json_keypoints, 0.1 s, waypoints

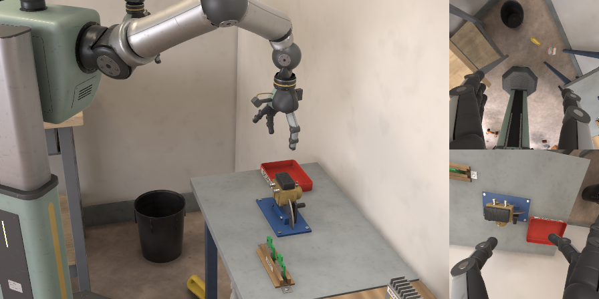R 292 -608 219, 1 1 -100, 62 79 1, 88, tips 0 -56 145, 23 103 129, 0 49 146, -23 103 129. L 484 -33 317, 0 0 -100, 0 -100 0, 126, tips 0 76 145, 23 -74 147, 0 -74 147, -23 -74 147. Base. Camera -1090 -1027 912, 82 35 -46, 40 -92 1
{"right": {"points": [291.3, -608.5, 339.3, 258.7, -650.1, 218.8, 325.3, -565.1, 219.9], "thumb": [0.0, -56.3, 145.1], "index": [23.0, 102.9, 128.8], "middle": [0.0, 49.4, 146.3], "ring": [-23.0, 102.9, 128.8]}, "left": {"points": [484.6, -33.1, 436.8, 484.2, -106.0, 316.7, 484.2, 40.1, 316.9], "thumb": [0.0, 75.7, 144.9], "index": [23.0, -74.1, 146.5], "middle": [0.0, -74.1, 146.5], "ring": [-23.0, -74.1, 146.5]}, "base": [0.0, 0.0, 0.000]}

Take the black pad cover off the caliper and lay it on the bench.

{"right": {"points": [237.6, -642.2, 314.1, 206.3, -671.1, 193.9, 270.4, -613.5, 194.3], "thumb": [0.0, -47.7, 146.3], "index": [23.0, 100.9, 130.8], "middle": [0.0, 31.5, 145.5], "ring": [-23.0, 100.9, 130.8]}, "left": {"points": [484.4, -33.6, 436.9, 484.3, -106.5, 316.8, 484.3, 39.6, 317.0]}, "base": [0.0, 0.4, 0.000]}
